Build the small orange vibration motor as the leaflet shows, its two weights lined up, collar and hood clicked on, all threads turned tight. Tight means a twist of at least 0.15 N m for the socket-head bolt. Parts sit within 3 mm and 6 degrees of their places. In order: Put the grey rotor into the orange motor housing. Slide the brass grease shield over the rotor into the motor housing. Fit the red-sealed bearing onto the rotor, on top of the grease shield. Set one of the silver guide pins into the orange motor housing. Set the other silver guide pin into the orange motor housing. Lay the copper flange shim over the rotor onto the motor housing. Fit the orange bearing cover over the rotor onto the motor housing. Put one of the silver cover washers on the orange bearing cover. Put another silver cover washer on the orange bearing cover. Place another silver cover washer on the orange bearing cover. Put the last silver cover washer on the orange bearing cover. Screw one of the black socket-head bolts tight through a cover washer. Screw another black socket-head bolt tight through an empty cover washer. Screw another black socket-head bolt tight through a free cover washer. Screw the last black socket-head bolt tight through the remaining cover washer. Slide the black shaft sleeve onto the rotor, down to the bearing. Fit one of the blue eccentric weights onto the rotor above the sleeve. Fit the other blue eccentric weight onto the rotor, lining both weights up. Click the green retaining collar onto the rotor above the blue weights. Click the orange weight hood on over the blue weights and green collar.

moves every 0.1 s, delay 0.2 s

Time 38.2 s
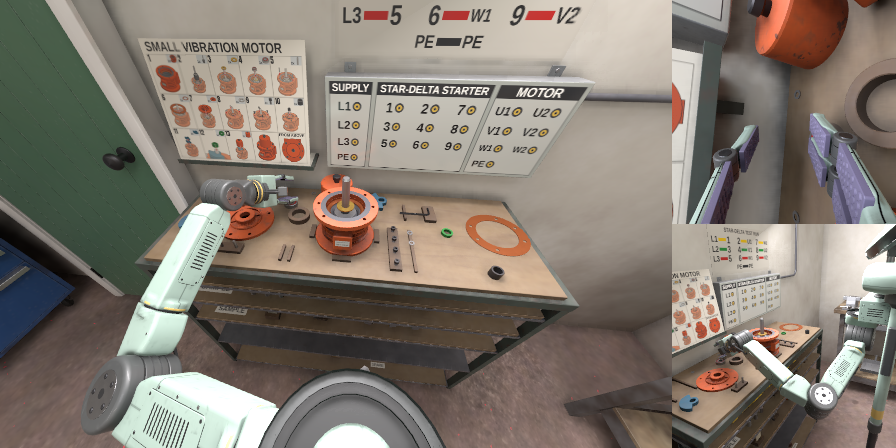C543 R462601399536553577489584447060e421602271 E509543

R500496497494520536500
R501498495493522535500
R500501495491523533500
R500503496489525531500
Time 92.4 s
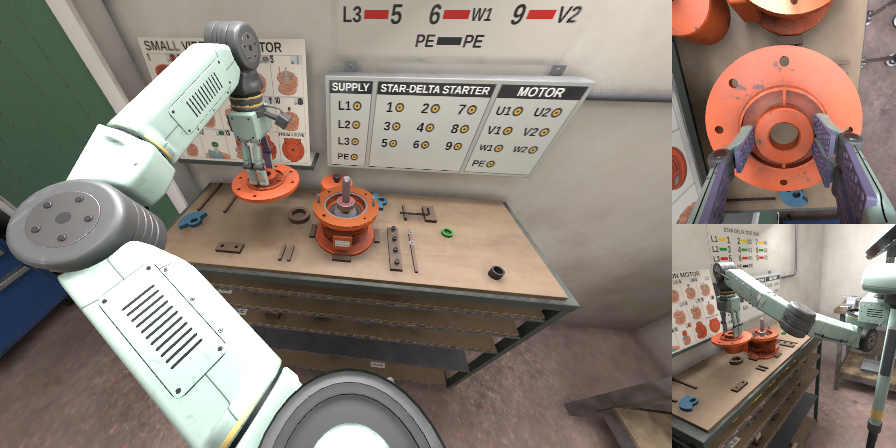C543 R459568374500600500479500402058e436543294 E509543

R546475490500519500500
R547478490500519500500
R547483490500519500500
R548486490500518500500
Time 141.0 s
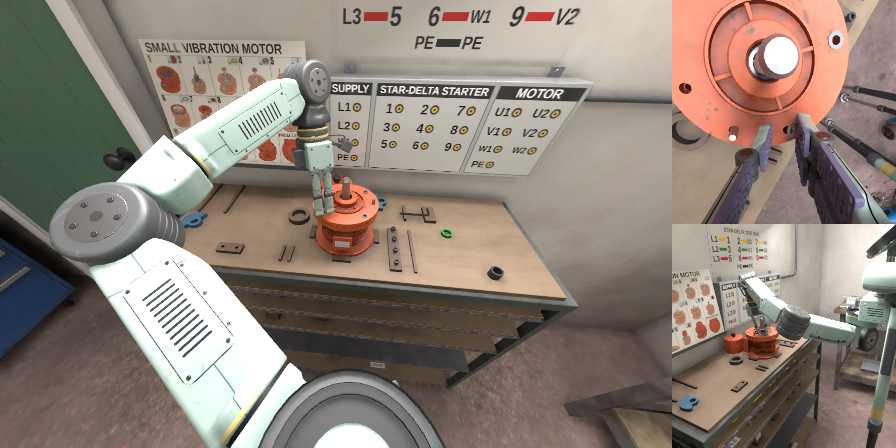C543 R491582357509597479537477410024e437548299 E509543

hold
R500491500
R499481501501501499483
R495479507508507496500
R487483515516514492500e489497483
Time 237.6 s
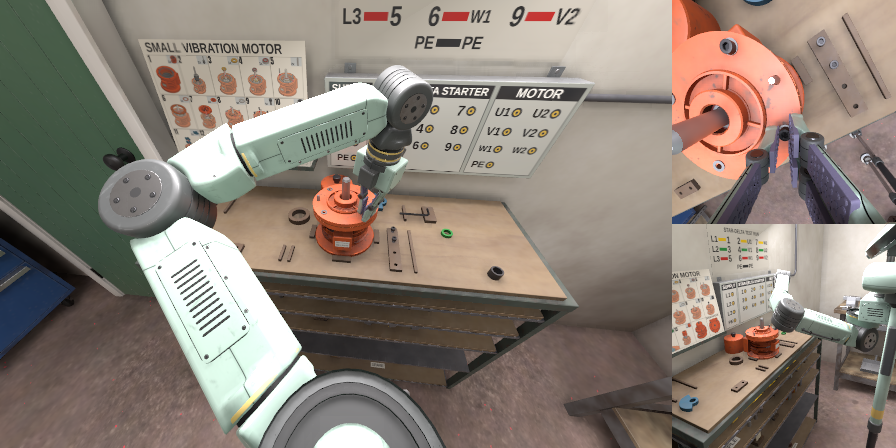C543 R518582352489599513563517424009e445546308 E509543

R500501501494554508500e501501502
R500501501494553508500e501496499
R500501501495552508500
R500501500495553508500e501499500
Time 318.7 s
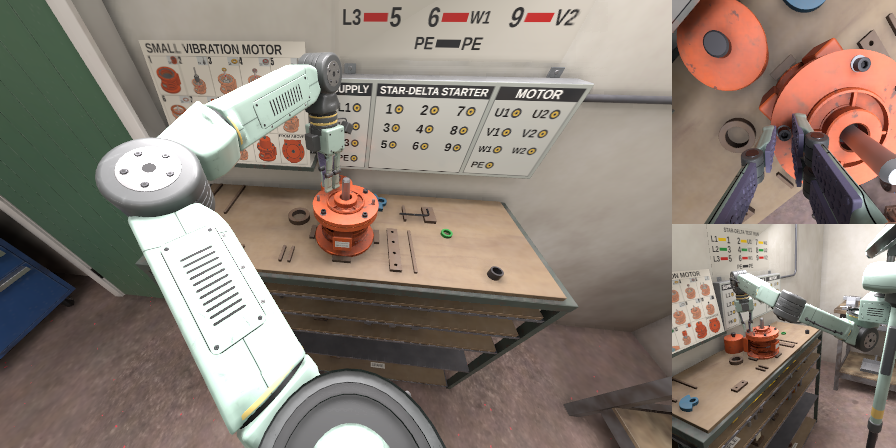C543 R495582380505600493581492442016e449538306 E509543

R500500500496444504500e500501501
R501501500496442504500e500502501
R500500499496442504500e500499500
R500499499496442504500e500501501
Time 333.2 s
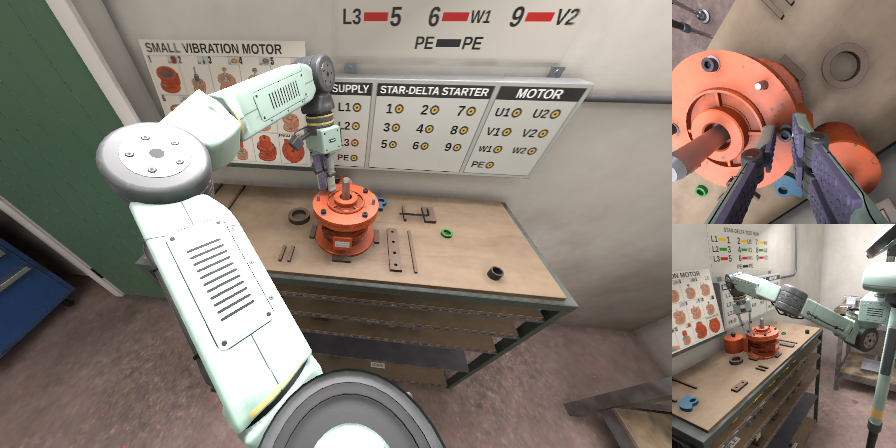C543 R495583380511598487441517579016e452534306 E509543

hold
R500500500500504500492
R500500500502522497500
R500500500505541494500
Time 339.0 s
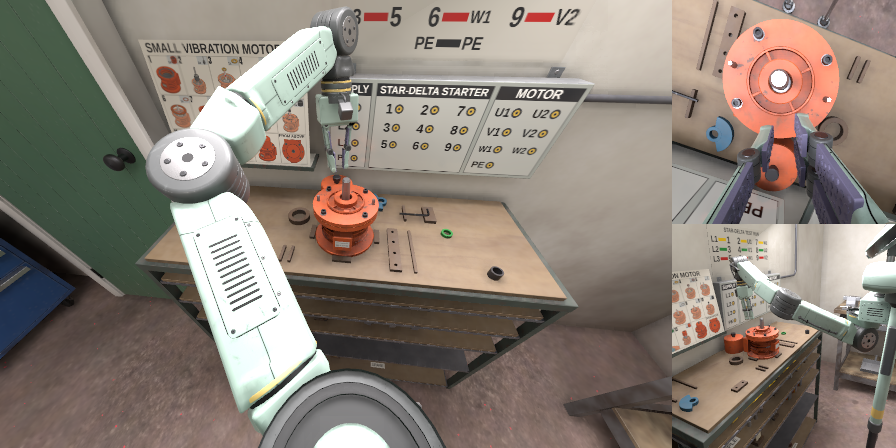C543 R505564380501599488407496463021e463535315 E509543

R527533497503471510500
R517534498503479507500
R508526499502488504500
R504518500
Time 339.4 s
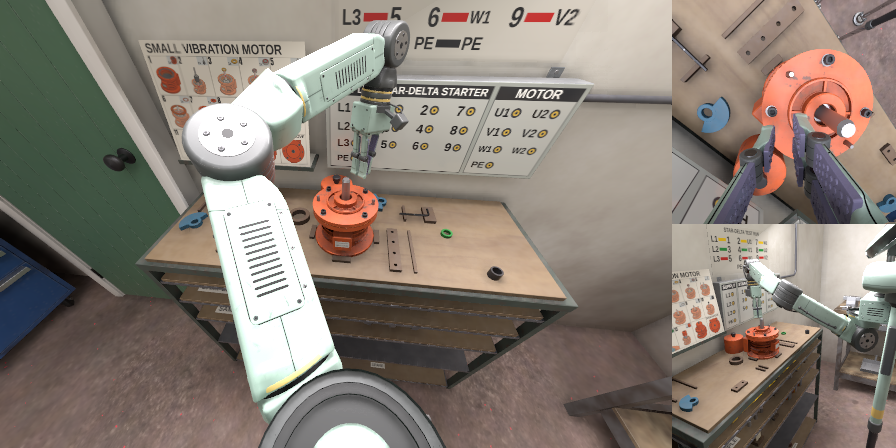C543 R519574378489599489434484426018e470533317 E509543

R502511500500498500500
R500508500
R500507500
R500505500
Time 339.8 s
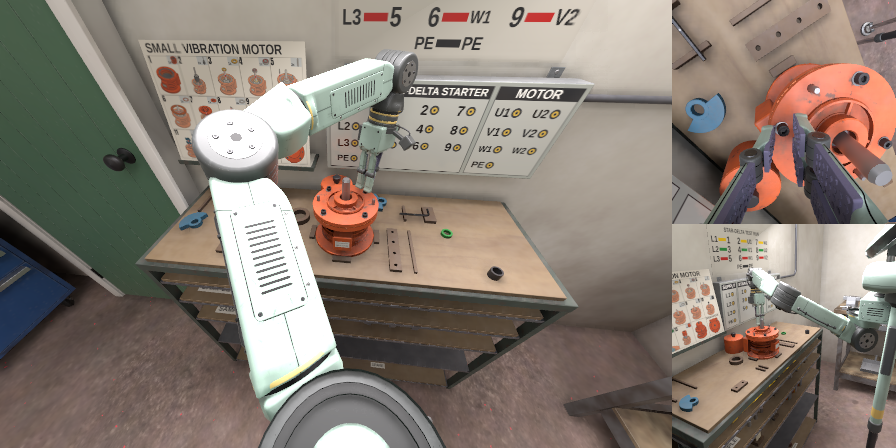C543 R521581378487598489441483421018e469535318 E509543

hold
hold
hold
R500499500500500500482
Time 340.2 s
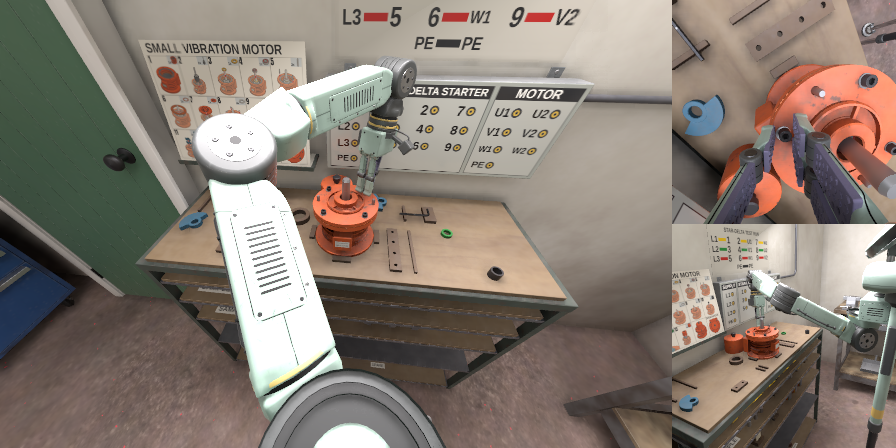C543 R521583378487599489441483421018e469536319 E509543

hold
R500500500
hold
hold
hold
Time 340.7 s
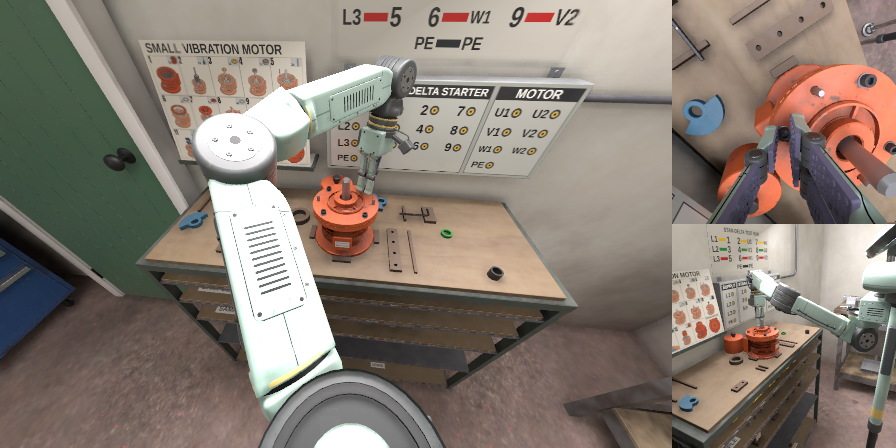C543 R521583378487599489441483421011e469536319 E509543

hold
hold
hold
hold
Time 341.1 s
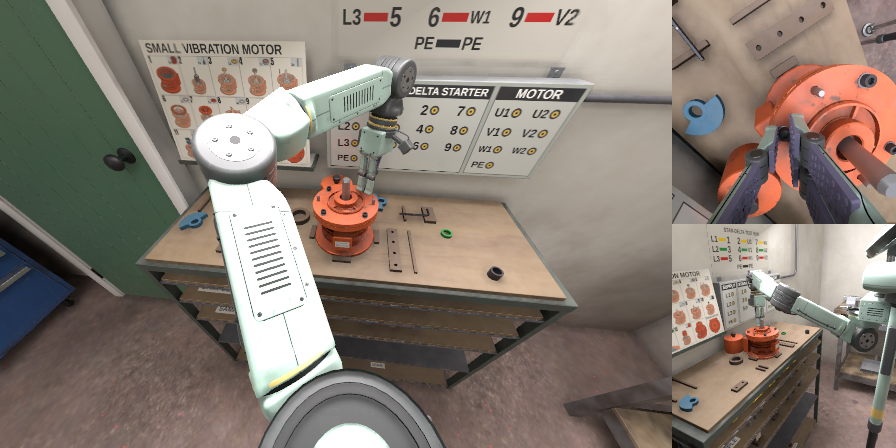C543 R521583378487599489441483421010e469536319 E509543

R500500500499512499500
R500500500497524498500
R500500500496528497500
R501500500496526497500
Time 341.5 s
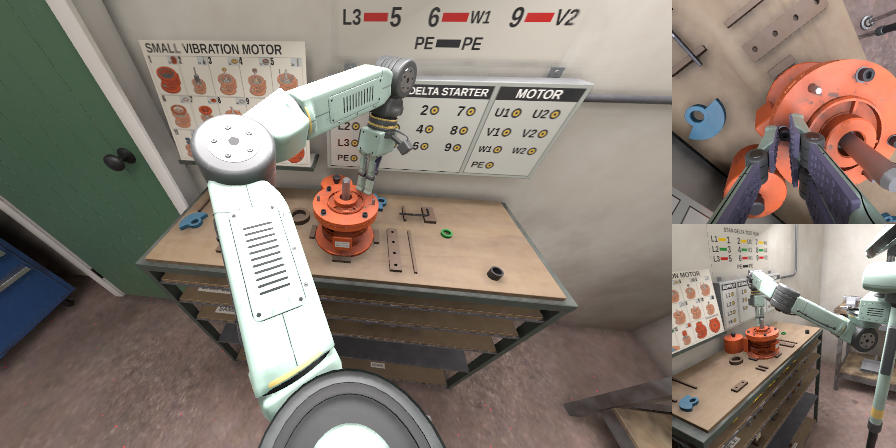C543 R521583378487599489428483432010e468537319 E509543

R500500500497515498500
R500500500
hold
R500500500500501501500
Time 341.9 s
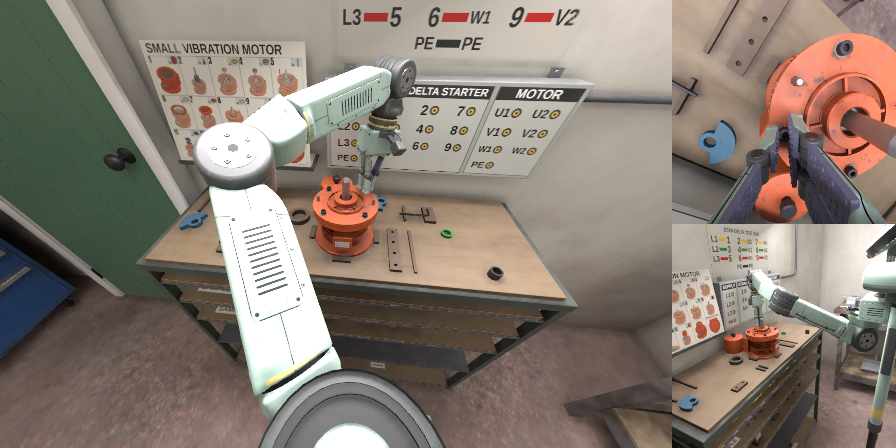C543 R521583378488599489414484452009e468539320 E509543

hold
hold
R500500500497517498500
R500500500495531497500
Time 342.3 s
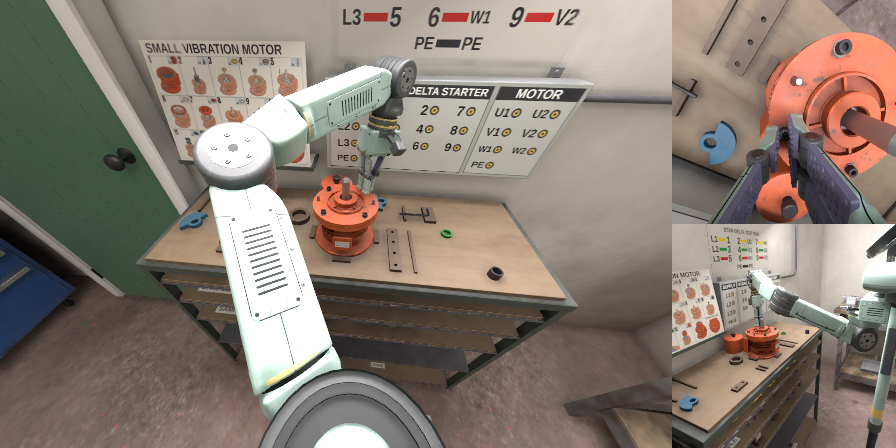C543 R521583378487599489413484453009e468539320 E509543

R500500500496524498500
R500501500499510500500
hold
hold
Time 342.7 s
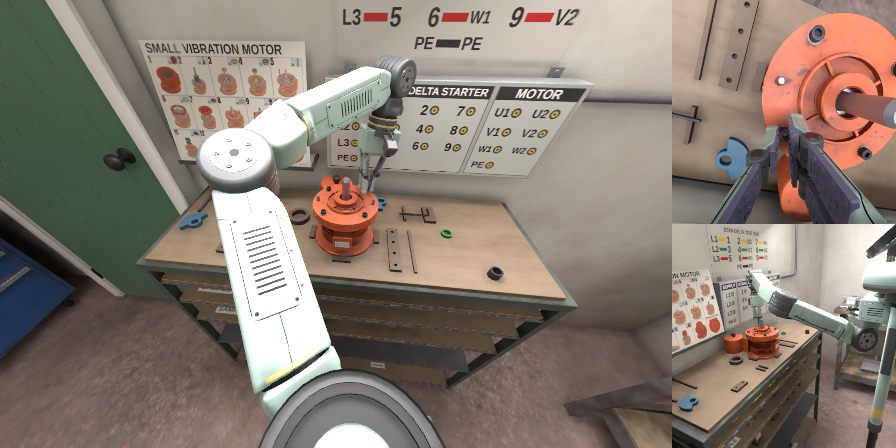C543 R521583378487599489403485481009e468541321 E509543

R500501500500501500510
R500501500500501500509
hold
hold
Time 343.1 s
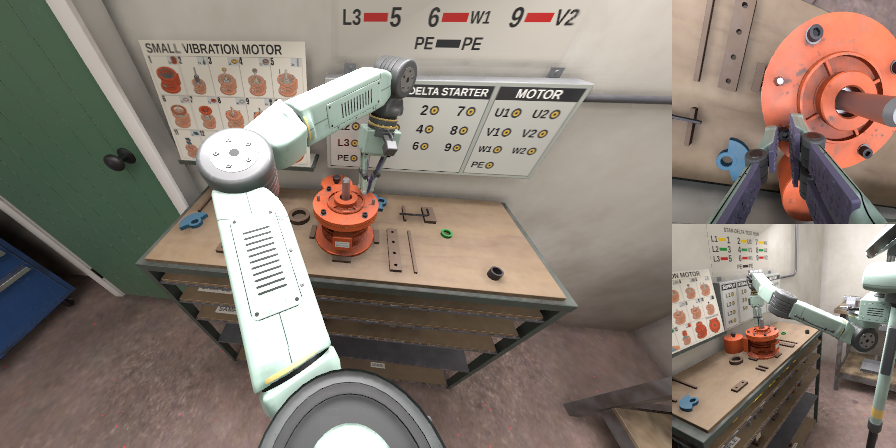C543 R521583378487599489403485482017e468541321 E509543

hold
hold
R500494500
R500488500
R500485500500500500503
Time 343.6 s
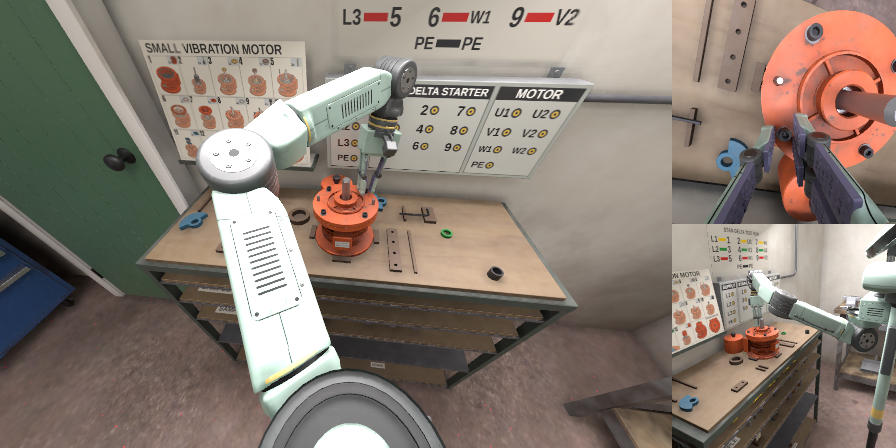C543 R521582378487599489403485482018e468541321 E509543

R503486499500500500528
R513492493500501499500e506492498
R525497485
R536500478501501499500
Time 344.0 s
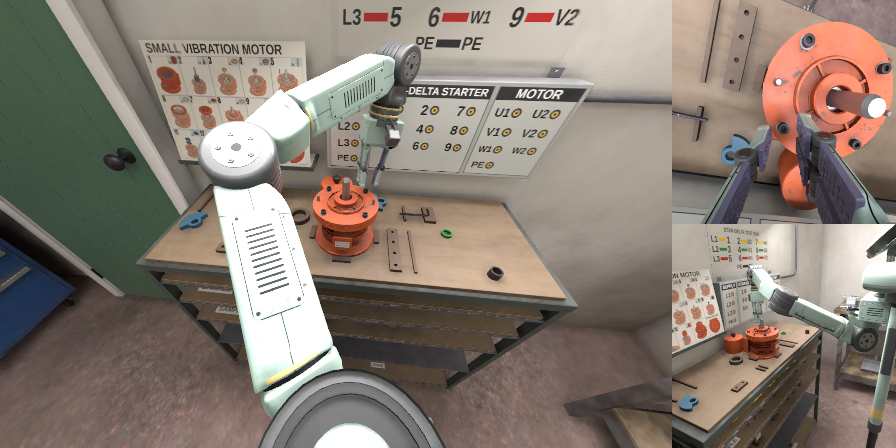C543 R523577377488599489403486483033e470538320 E509543

R543501474502502498500
R545504473502502497500
R546507472501502497500
R546511472501502497500
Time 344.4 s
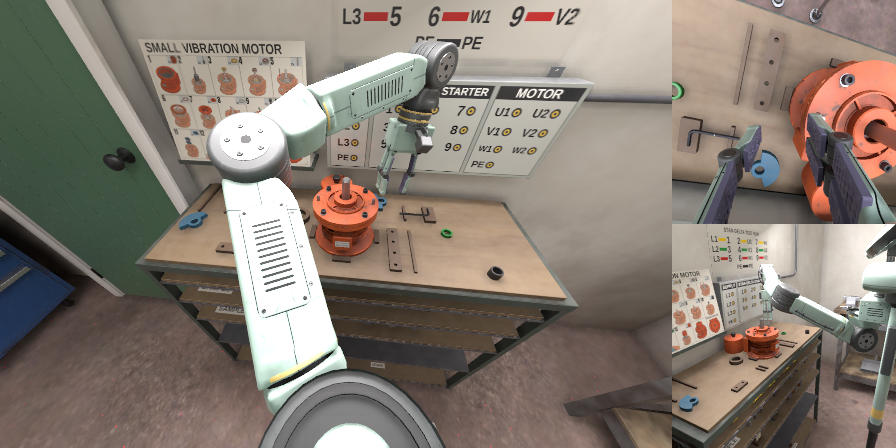C543 R540577367490599492402488485046e474536321 E509543

R545515473501501497500
R543517475501501497500
R543518475502502497500e521509511
R544518474502502497500e524515513
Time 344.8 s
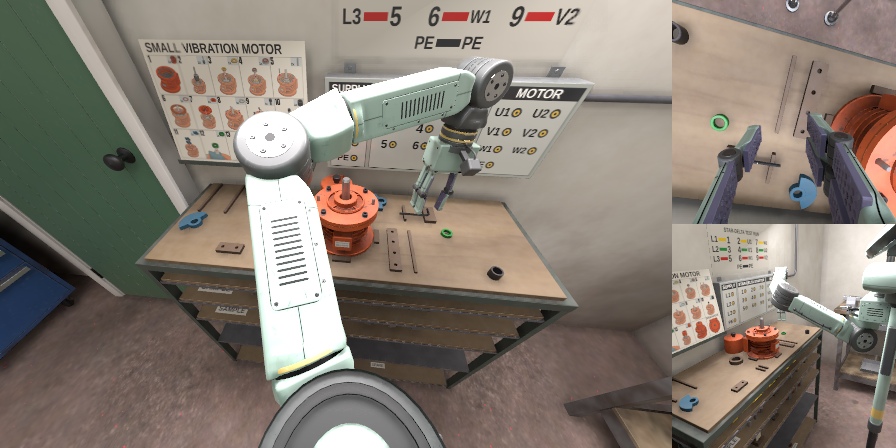C543 R560583355493600494401492487046e482537325 E509543

R543517474501501497500e525513511
R543518474501502497500
R544518474502502497500
R544519474502502497500
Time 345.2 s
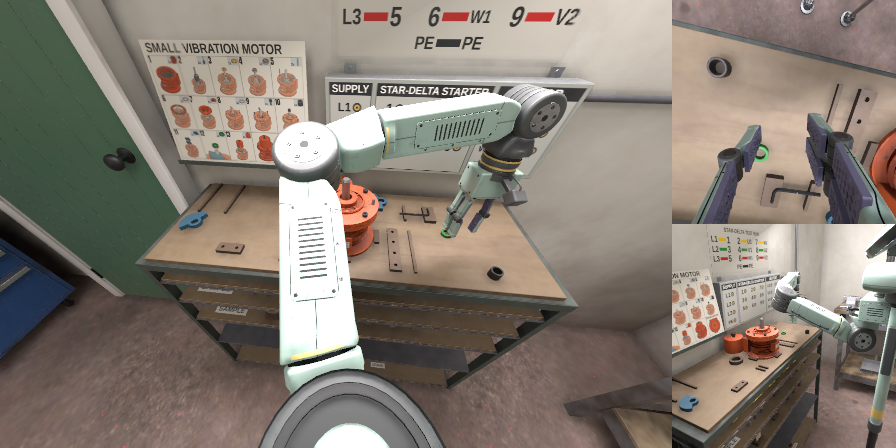C543 R579591344496600497401496489046e494542329 E509543

R541518475
R532519480501501498500
R522519487501501498500
R510512494
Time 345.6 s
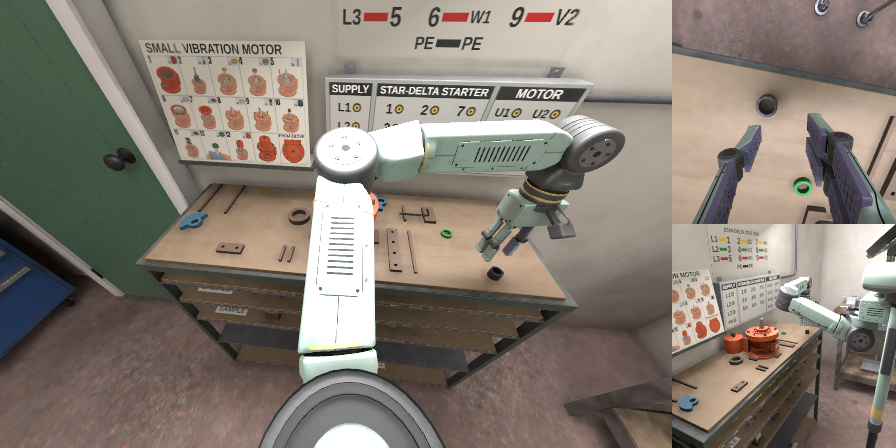C543 R597599334499600499400499491046e507545331 E509543

hold
hold
hold
R499509500500500500492
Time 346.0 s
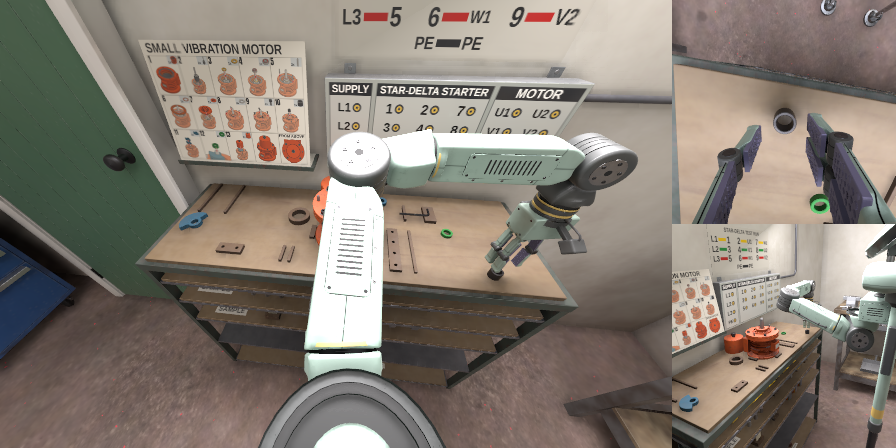C543 R600602333500600500400500492046e510546332 E509543

R499518500
R499519500
R500514500
R500507500
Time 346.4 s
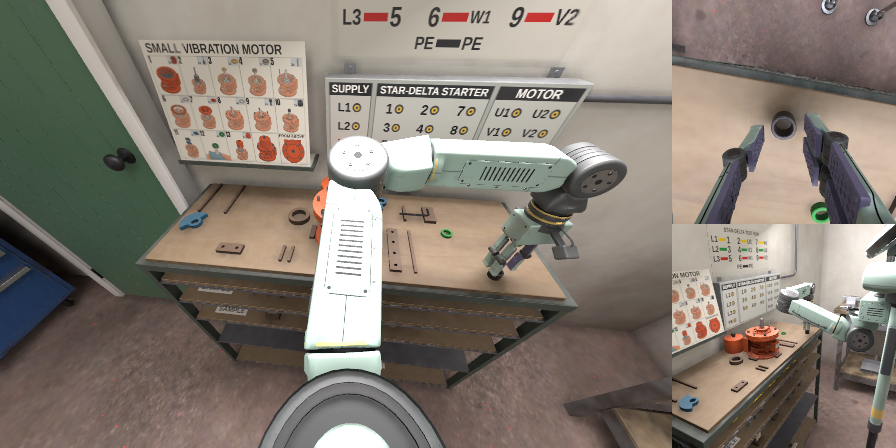C543 R599608333500600500400500492038e509549333 E509543

hold
hold
R500500500500500499482
hold
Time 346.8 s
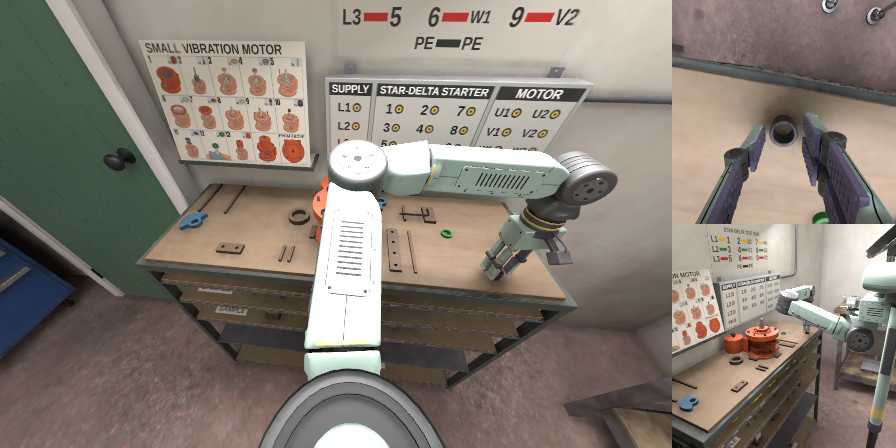C543 R599610333500600500400500492038e509549333 E509543

hold
hold
hold
hold
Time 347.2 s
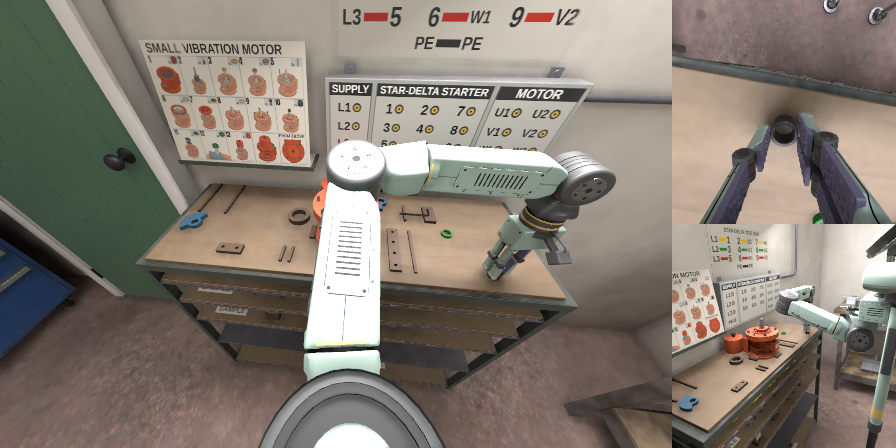C543 R599610333501600500400501492028e508550333 E509543

hold
R500500500500500500490
hold
hold
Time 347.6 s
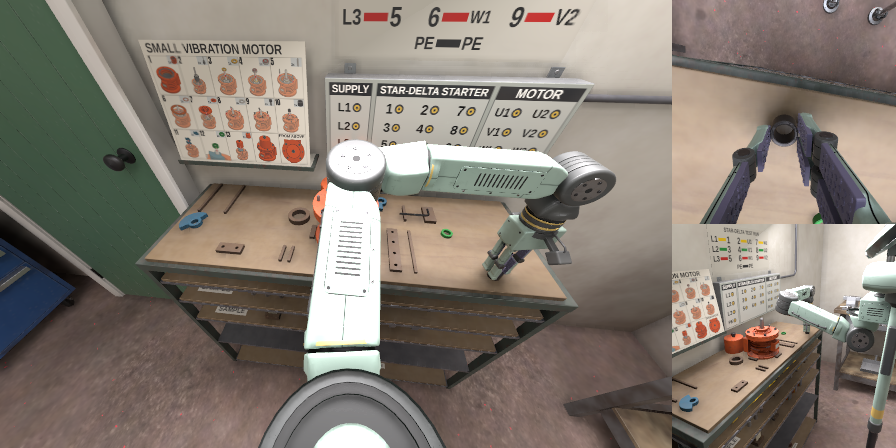C543 R599610333501600500400501492027e509550333 E509543

hold
hold
R500494500
R498488500
R490483504
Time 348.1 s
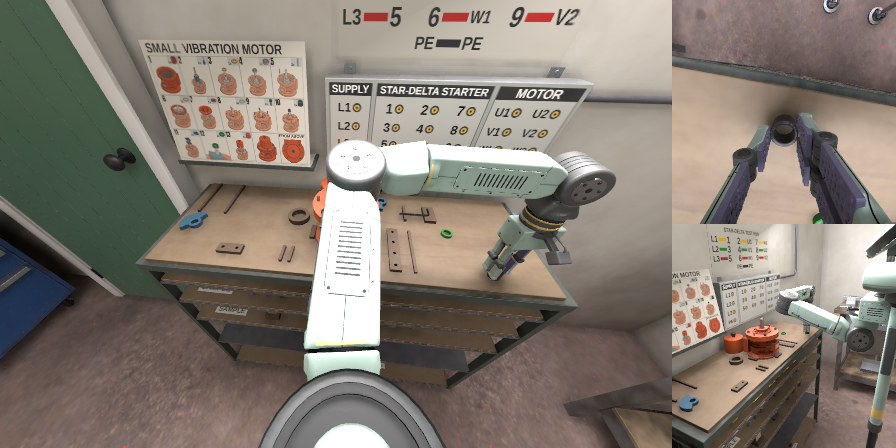C543 R599610333501600500400501492027e508549333 E509543

R480480508
R469475512
R464472513
R461469515500500501500
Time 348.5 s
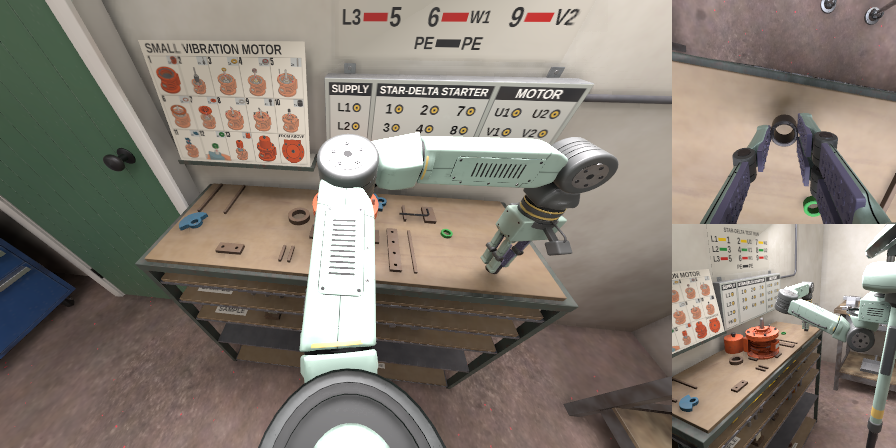C543 R593602335501600500400501492027e500545331 E509543

R462470515
R462470515
R461469515
R462469515
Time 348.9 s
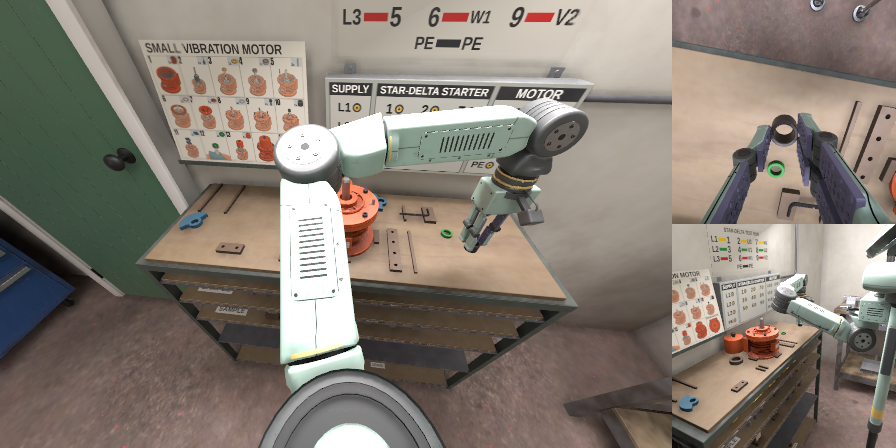C543 R576589341501600500400501492027e486541327 E509543

R462470514e474490487
R462471515e475490486
R461471515
R459474516
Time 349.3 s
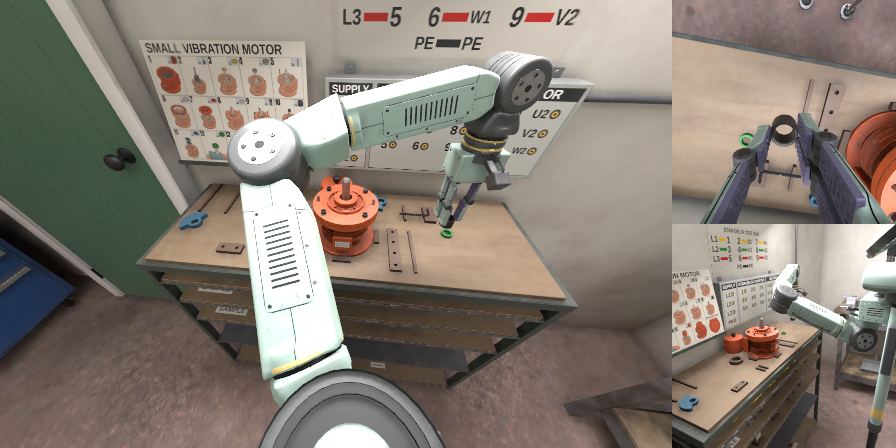C543 R559575347501600500400501492027e474537322 E509543

R458477516
R455480518
R455484518
R454489518500500500500
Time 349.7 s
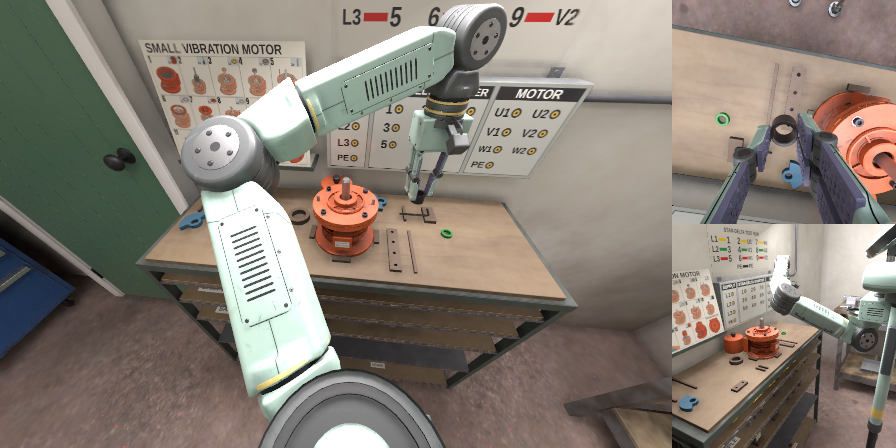C543 R541564354501600500400501492027e464536316 E509543

R452491518
R453492518
R456494517
R465501514e487503491
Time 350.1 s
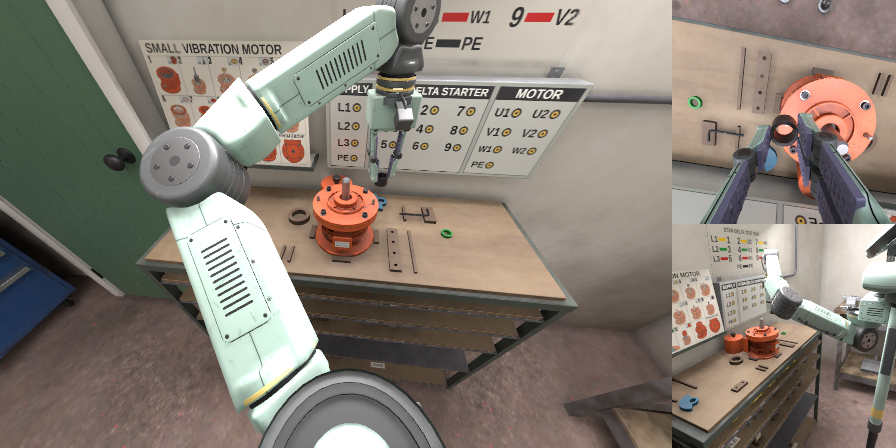C543 R520559361501600500400501492027e455538311 E509543

R475507510
R488506505
hold
hold
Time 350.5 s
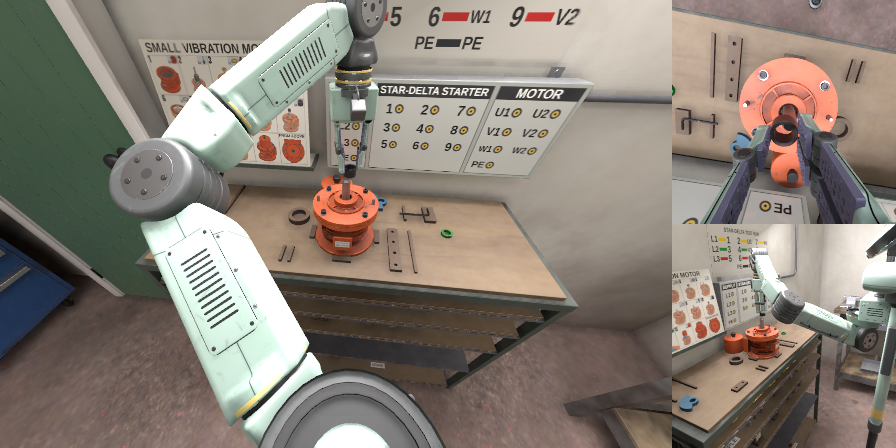C543 R506560366501600500400501492027e450540308 E509543

hold
R501502500
R501504500
R501507499e497500498
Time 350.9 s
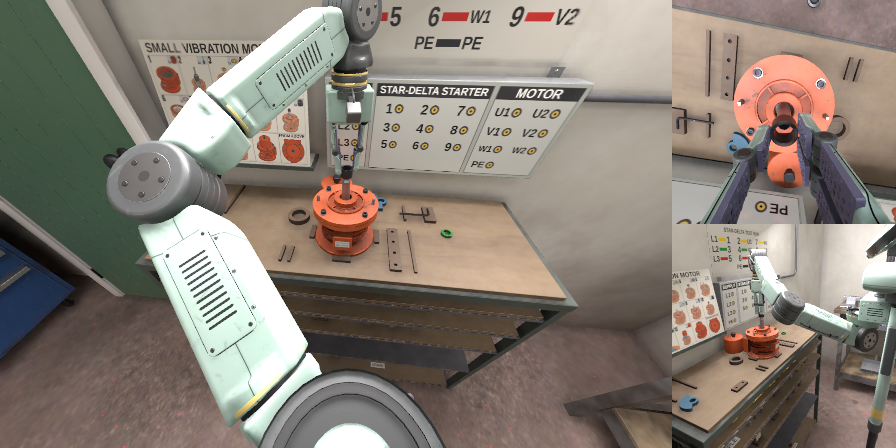C543 R506560366501600500400501492027e450540309 E509543

R500509499e496497495
R500513500e495496493
R500517500e494500495
R500521500e493507498
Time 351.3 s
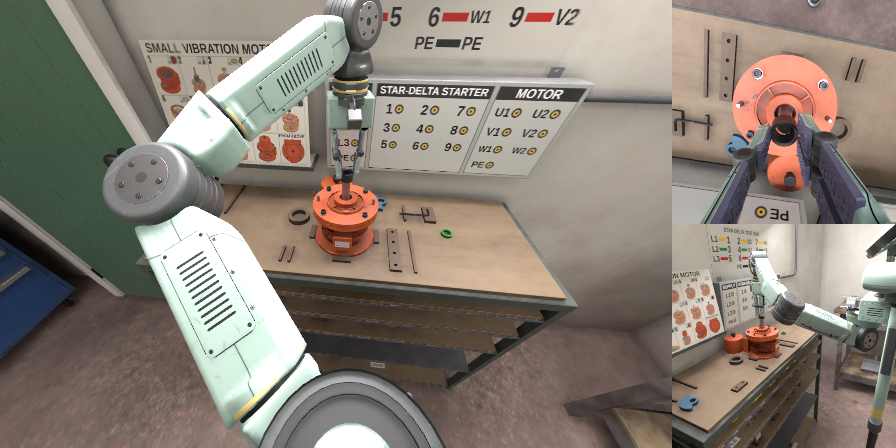C543 R506563366501600500400501492027e449540307 E509543

R500523500e492511500
R500523500
R500521500
R500516499
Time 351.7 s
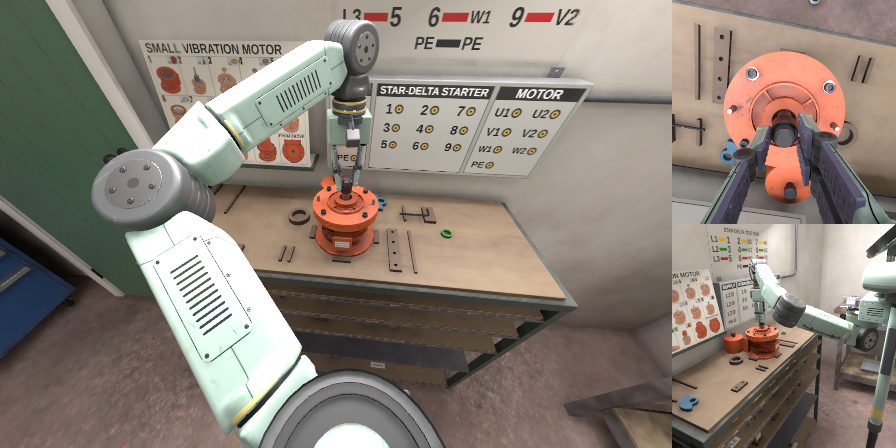C543 R506573366501600500400501492027e446543306 E509543

R500510500
hold
R500501500
hold
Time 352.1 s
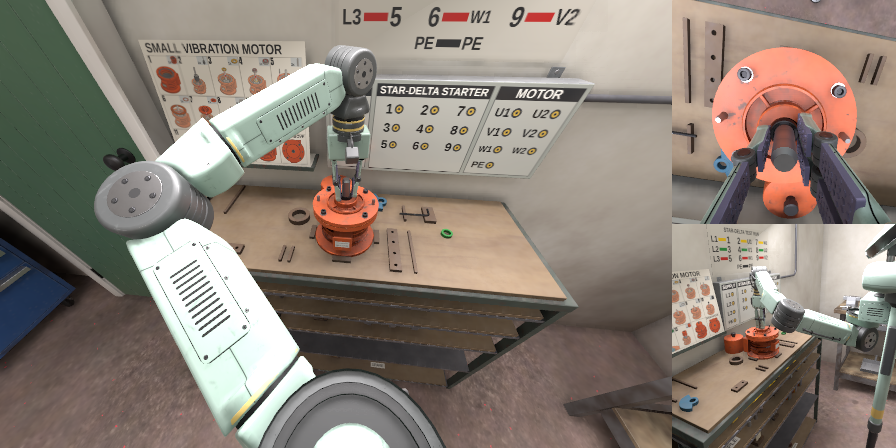C543 R506579366501600500400501492027e444546306 E509543

hold
R500500499500500500510
hold
R500500500
hold
